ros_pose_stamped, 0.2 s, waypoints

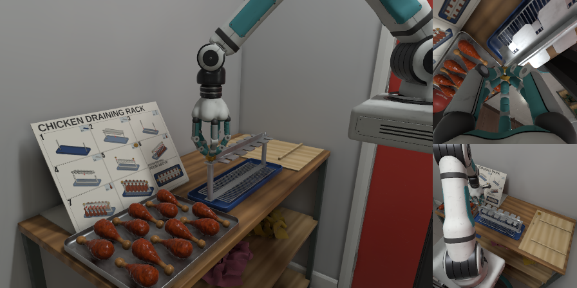R 500 312 954, 0 0 -100, -100 7 0, 18, tips 0 -17 147, 16 -5 147, 10 14 147, -10 14 147, -16 -5 147. Base. Camera -10 964 1234, 57 -76 -30, -80 -60 2
pose: {position: {x: 0.5004, y: 0.3122, z: 0.9541}, orientation: {x: 0.683, y: -0.730, z: 0.001, w: 0.000}}
gripper: {position: 0.0179}
thumb: {thumb_x: 0.0000, thumb_y: -0.0168, thumb_z: 0.1469}
index: {index_x: 0.0155, index_y: -0.0053, index_z: 0.1466}
middle: {middle_x: 0.0099, middle_y: 0.0138, middle_z: 0.1470}
ring: {ring_x: -0.0101, ring_y: 0.0138, ring_z: 0.1467}
little: {little_x: -0.0161, little_y: -0.0048, little_z: 0.1469}
base: {forward: 0.0000, left: 0.0000, turn_left: 0.000}

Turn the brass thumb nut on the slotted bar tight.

pose: {position: {x: 0.5003, y: 0.3119, z: 0.9480}, orientation: {x: 0.841, y: -0.541, z: 0.000, w: 0.001}}
gripper: {position: 0.0178}
thumb: {thumb_x: 0.0000, thumb_y: -0.0165, thumb_z: 0.1462}
index: {index_x: 0.0146, index_y: -0.0046, index_z: 0.1458}
middle: {middle_x: 0.0100, middle_y: 0.0140, middle_z: 0.1468}
ring: {ring_x: -0.0098, ring_y: 0.0136, ring_z: 0.1466}
little: {little_x: -0.0160, little_y: -0.0047, little_z: 0.1470}
base: {forward: -0.0005, left: 0.0005, turn_left: 0.000}
